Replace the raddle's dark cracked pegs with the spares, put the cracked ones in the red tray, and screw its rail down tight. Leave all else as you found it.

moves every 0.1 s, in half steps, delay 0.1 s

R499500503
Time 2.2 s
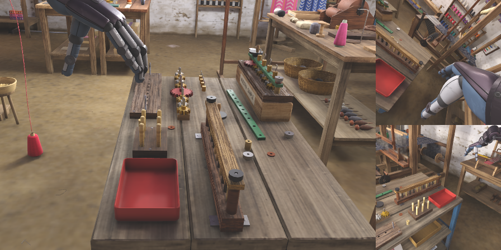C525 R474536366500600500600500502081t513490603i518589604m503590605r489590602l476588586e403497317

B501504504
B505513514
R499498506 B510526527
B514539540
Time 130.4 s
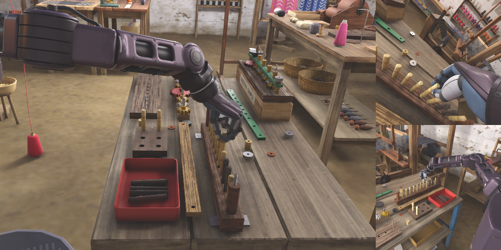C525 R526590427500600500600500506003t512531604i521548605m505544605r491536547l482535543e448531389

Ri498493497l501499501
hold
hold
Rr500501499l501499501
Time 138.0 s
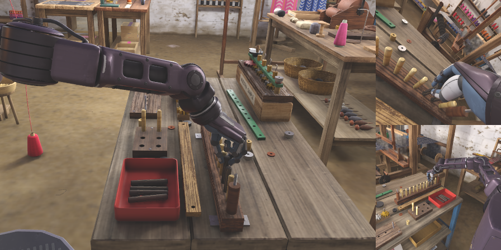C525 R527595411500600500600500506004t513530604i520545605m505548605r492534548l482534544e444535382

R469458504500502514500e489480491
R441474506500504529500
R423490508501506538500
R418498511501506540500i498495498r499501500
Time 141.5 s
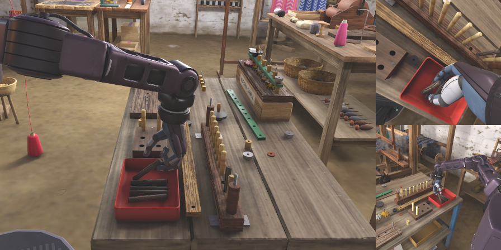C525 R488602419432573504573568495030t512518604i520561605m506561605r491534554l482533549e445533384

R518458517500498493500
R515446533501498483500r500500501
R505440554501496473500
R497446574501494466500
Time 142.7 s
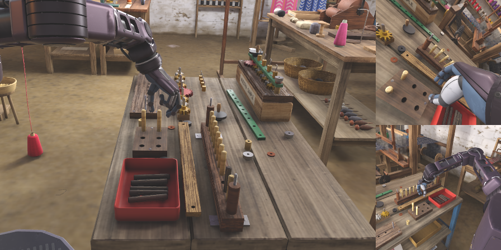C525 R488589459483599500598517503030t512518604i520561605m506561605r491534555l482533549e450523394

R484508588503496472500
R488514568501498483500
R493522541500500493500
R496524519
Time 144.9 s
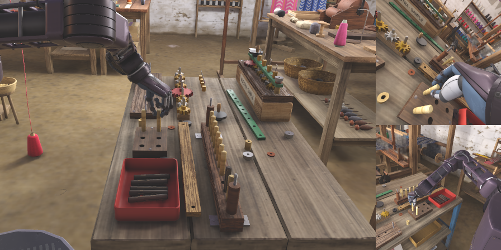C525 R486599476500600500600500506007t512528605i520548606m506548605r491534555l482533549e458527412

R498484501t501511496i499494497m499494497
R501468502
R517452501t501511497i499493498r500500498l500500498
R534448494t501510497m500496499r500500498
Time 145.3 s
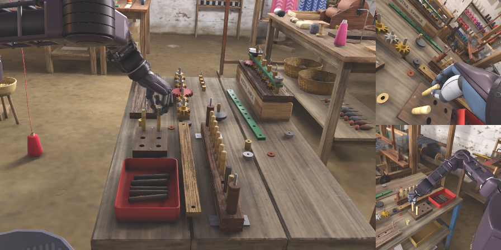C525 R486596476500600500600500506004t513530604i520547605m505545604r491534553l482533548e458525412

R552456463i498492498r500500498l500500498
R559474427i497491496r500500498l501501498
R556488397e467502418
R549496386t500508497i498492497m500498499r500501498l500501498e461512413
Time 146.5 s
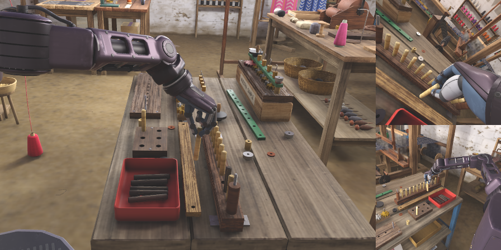C525 R513588425500600500600500506003t512530604i520547606m505544604r492536547l482536543e440531379

R556502433t500503499r500499502l501499502
R558504471t500502499r500499503l501499502
R545508496t500502500i499496499m500501500l501499502
R526512502r500500502l500499502
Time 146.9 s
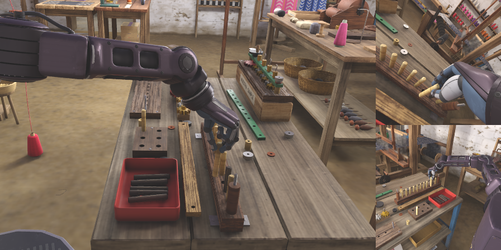C525 R524589411500600500600500506004t512529604i521547606m505545605r492535549l482534545e441532379

R508510502t501505499i498495498
Rt501504499
Rm500499500
R497498502t501503499i500497499
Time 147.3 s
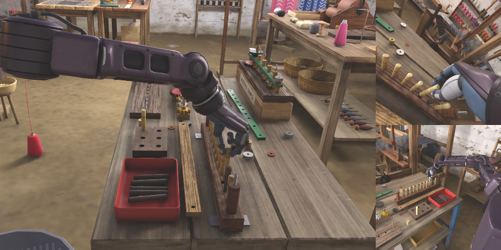C525 R527590411500600500600500506005t512529605i520547605m505546605r492535551l482533547e444533382

hold
Rl501499499
hold
hold
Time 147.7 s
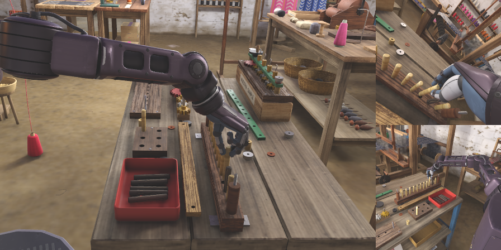C525 R527590411500600500600500506006t512528605i521547605m505546606r492535551l482533546e444533382

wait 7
R497498499
R497500495
R494502492
R494506494
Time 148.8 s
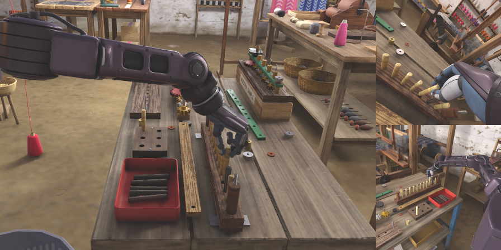C525 R527591411500600500600500506006t512528604i521547605m505546606r492535551l483532546e444533382

R496508498
R498508501
R499508503
R498510504e502498503
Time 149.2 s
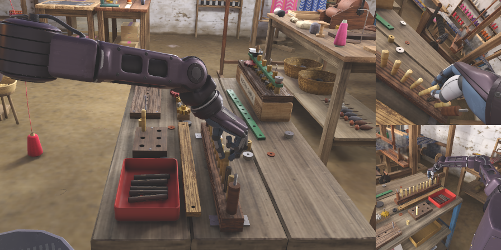C525 R527592410500600500600500506006t512528604i521547605m505546606r492535551l483532546e443533382

R498510504e503494505
R498510504e502498503
R498510504
R498512504
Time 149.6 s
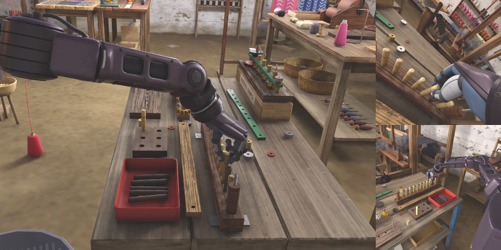C525 R527594410500600500600500506006t512528604i521547605m505546606r492535551l483532546e444533382

R498510504
R498510504
R497508502
hold
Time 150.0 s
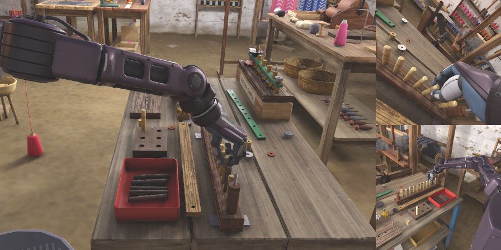C525 R527597411500600500600500506006t512528604i521547605m505546606r492535551l483532546e444534383

hold
hold
Rt501503499
Rt500501500i500499500
Rt500499500i500501500m500501500
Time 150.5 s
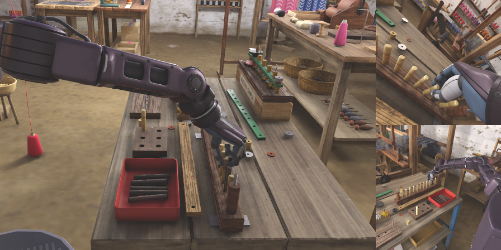C525 R527597411500600500600500506006t512528604i521547605m505546606r492535551l483532546e444534383

Rt500497500i500503500m500503500
Rt500495500i500505500m500505500
Rt500491500i500511500m500512500r500500502l500500501
Rt500495500i500509500m500510500r500499502l500500503
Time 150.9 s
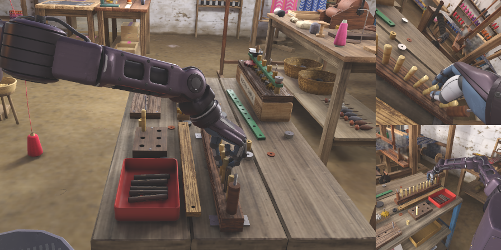C525 R527597411500600500600500506013t512524605i521550606m505549605r492535551l483532546e444534383

Ri499506500r500499503
Rm500502500
Rr500500502l500500501
Rl500500501
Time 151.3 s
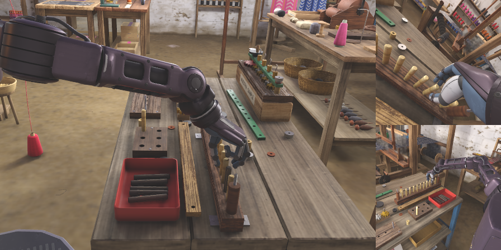C525 R527597411500600500600500506025t512520605i520558606m505558606r492534554l482532549e444534383

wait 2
R498500497t500501500l500501501
R499500491
R499500477
R499498467
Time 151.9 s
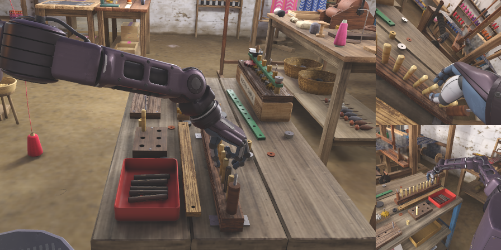C525 R527597410500600500600500506025t512521605i520558606m505558606r492534555l482533550e444534382

R498498465
R498498475
R498498487
hold
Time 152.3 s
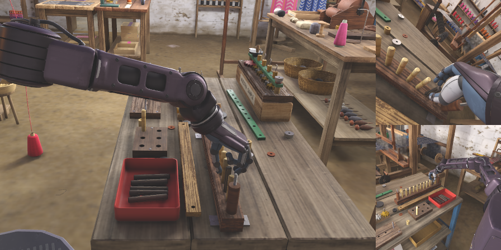C525 R527597404500600500600500506024t512521605i520558606m505558606r492534555l482533550e443535381

hold
hold
Rt500505500i500494500m500494500
hold
Rt500505500i500494500m500494500
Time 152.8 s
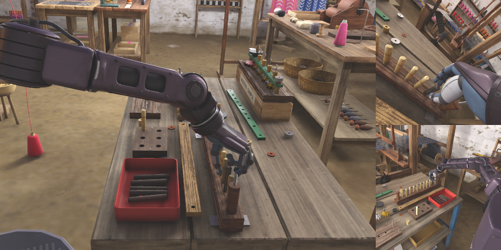C525 R527597403500600500600500506023t512522605i520557606m505557606r492534555l482533550e442535380

Rt500505500i500494500m500494500
Rt500505500i500495500
Rt500503500i500498500m500498500
Rt501505499i500496499m500497499l500500499
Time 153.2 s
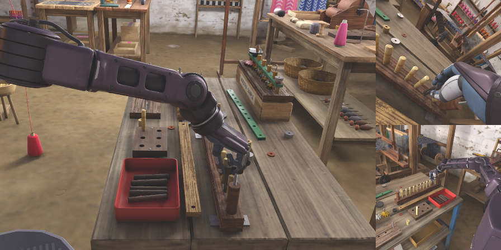C525 R527597403500600500600500506008t512528605i520549606m505549606r492534555l482533550e442535380

Rt501509497i499495498m500495498r500500498l500500498
Rt501512496i499493498m499494497l501500498
Ri499494498r500500497l501500498
Rt501511496i499493497m499494497l501500498
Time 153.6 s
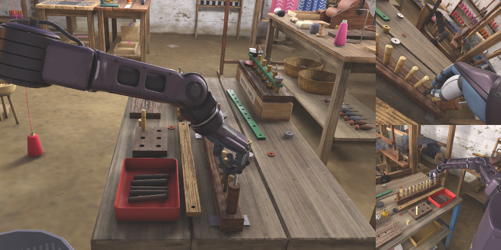C525 R527597403500600500600500506005t513530604i520548606m505548605r492534554l482533549e442535380

Rr500500498l500500498
Rr500500498l500500498
Ri498493498r500500498l500500498
hold
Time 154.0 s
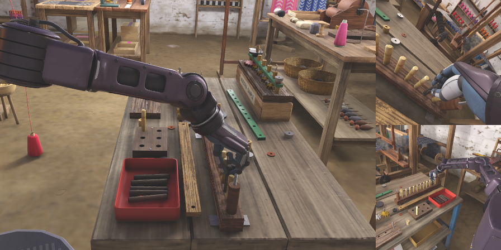C525 R527597403500600500600500506003t512531604i521547605m504546604r492534551l482533546e442535380

Rm501496499r500500498l500500498
hold
hold
R498494501t501508498i498493498m500498499r499501499l500501499
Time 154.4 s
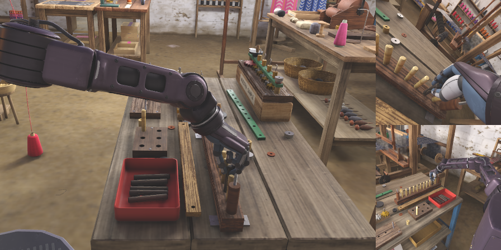C525 R527597403500600500600500506003t513531604i521548606m505546605r492534549l482533544e442535380

R498484501t500504499i498495498m500499500
R496470501t500503499m500501500l500501500
R492454503t500503499r500501501l500500501
R480450506501500504500l500500502
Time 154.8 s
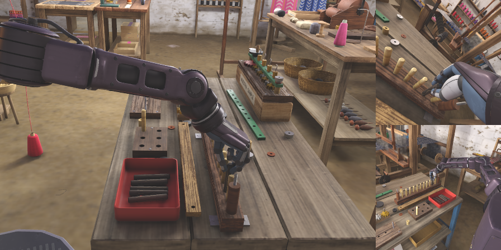C525 R527595403500600500600500506004t513531604i521548606m505546605r491535548l482534543e442534380

R453462512501502519500i499496499m500498500r500500502
R428482522499504532500t501507498i499495499m500497499r500500501
R416496530499506539500t502509497i499494498m500496498r500500499l500500499
R416502537501506540500t501508498r500501498
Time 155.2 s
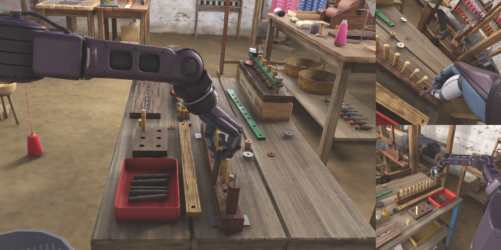C525 R520588405491600500599509504005t512530604i520547606m505547606r492535550l482534545e439532377

R418506543502508542500t501507498i499495498m500498499
R422508549499506542500t501506498e512486514
R426510554499506542500i499496498
R430516557499506542500t501505499r500500501
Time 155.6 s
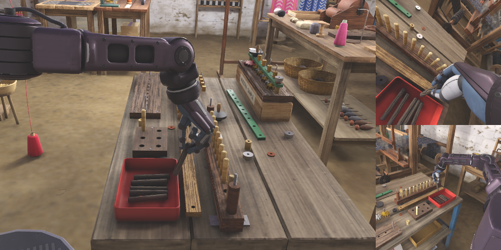C525 R504589412465594501594535500004t512530604i520547605m505547605r492536548l482534544e439531377

R432528553502506542500t501507498l501500501
R443542545501506540500t502511497i498494498m500496498l501500500
R461552531502506535500t502512496r500500499
R477552520501504526500i498493498l500501499
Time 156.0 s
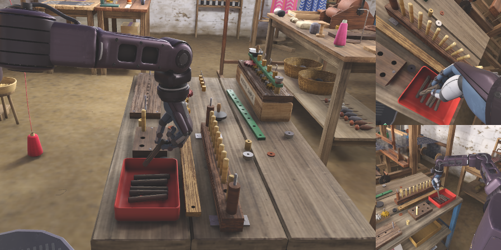C525 R490593422442581503581558497004t512530604i520547605m505547605r492536549l482534545e443530382

R489542509500502514500t502509497i498493498r500501498
R495528503500500507500t502508498i498494498m500497499l500501499
R496514501t501506498r500500499
Rt501505498i499495498m500498499r500499500
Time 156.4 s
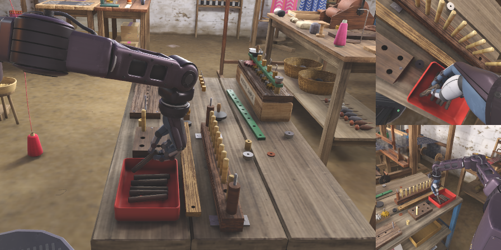C525 R487602424432573504573568495004t513531604i520548606m505547605r492536547l482535543e447533386

Rt501504499i500496499m500499500r500499501l500499501
Rt501504499r500499502l500499502
Rt501505499l500500501
Rt500502499i499498499r499500500
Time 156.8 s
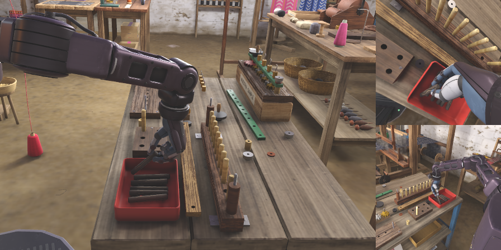C525 R487602424432573504573568496005t513530604i520547606m506547606r492535548l482534544e447533386

Rt500499500i499501500m500500499r500500499l500501499
Rt500497500i499503500m500503500
Rt500495500i500505500m500505500
Rt500488500i501514499m500515500r500500502l500500501
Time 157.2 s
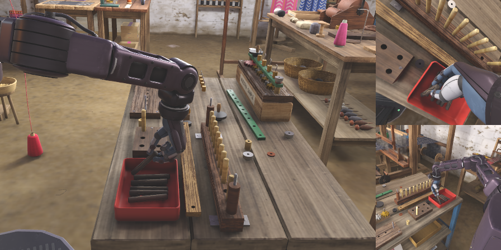C525 R487602424432573504573568496008t513528605i520549606m506548605r492535548l481535544e447533386

Rt500491500i500511500m500512500l501498503
Rm500508500r500499505l500499503
Rl501497503
Rr500499504l501499503
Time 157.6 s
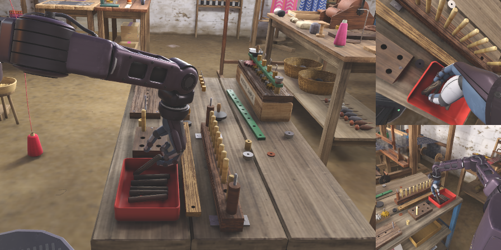C525 R487602424432573504573568496030t512518605i520561606m506561605r492535551l482534546e447533386

Rr500500502
Rr500500502
R498498501l500500501
R507490503l500500501
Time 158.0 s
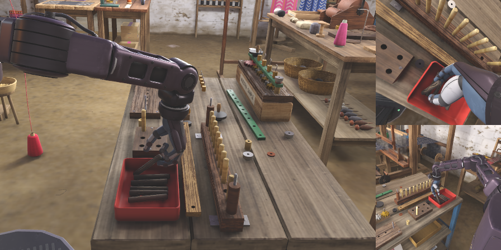C525 R487602424432573504573568496031t512518604i520561606m506561605r492534555l483533549e447533386

R515480504
R517464515500500493500
R513450527500498486500e501474504
R504442545499496474500
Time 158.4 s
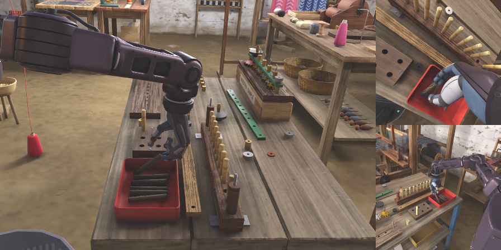C525 R490598426434575504575566496031t512518604i520561606m506561605r492534555l482533550e448532387

R493442565499494467500
R478456582501494461500
R468474589499494460500
R462488590501494461500
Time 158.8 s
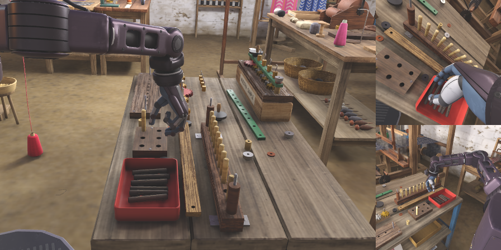C525 R489589438451587502587549498031t512518604i520561606m506561605r492534555l482533550e446526387

R460494594501494461500e512478526
R459498593501494461500
R459498593501494461500
R459498593501494461500
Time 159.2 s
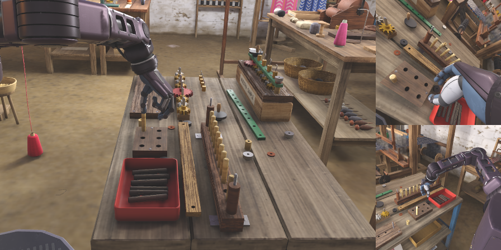C525 R483589455476597500597524502031t512518604i520561606m506561605r492534555l482533550e448522391

R460500592501496461500
R463506582502496470500e533486582
R470514566502498482500e525482577
R482522541502498492500e515486555
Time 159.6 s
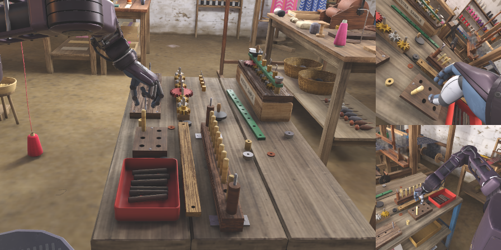C525 R476589471498600500600502506031t512518604i520561606m506561605r492534555l482533550e454520405

R491526518e509502532
R497518507e505510511
R498508501
hold
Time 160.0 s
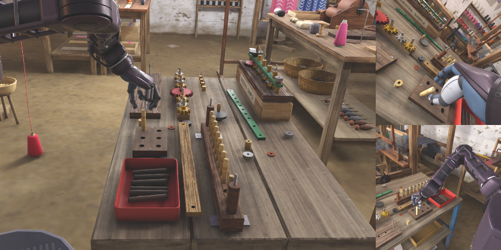C525 R475593475500600500600500506031t512518604i520561606m506561605r492534555l482533550e457519412

hold
R498510501t500504500i500494500m500496500
R498522501t500505500i500493500m500494500
R498528501t500505500i500493500
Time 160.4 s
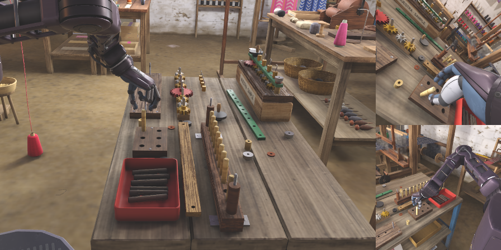C525 R475594475500600500600500506027t512519604i520558606m506559606r492534555l482533550e457520412

R498524501t500505500i500493499m500494500
Rt500504500i500493499m500494500
Rt500504500m500494500
R498500501t500504500i500497500m500495500
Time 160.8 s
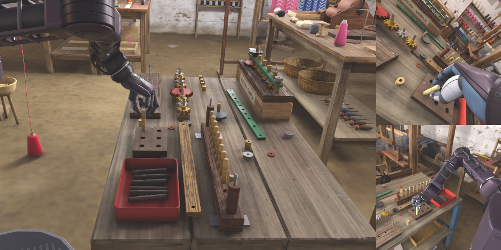C525 R475598475500600500600500506013t513525605i520550605m506552606r492534555l482533550e458523413

Rt500505500
Rt500503500i500501500
Rt500504498i500498499m499497498
Rt501508497i499496498m499495497r500500498l500500498
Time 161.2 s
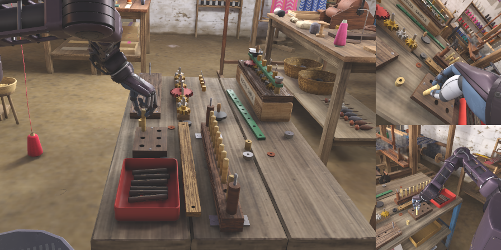C525 R475598475500600500600500506008t513528605i520548605m506549606r492534555l482533550e458523413

R498496501t500505498i499497499m500496498
R498484501t500505498i499497499r500500497
R501468502t500506498m500497499l501500498
R517452501i500496499r500500498
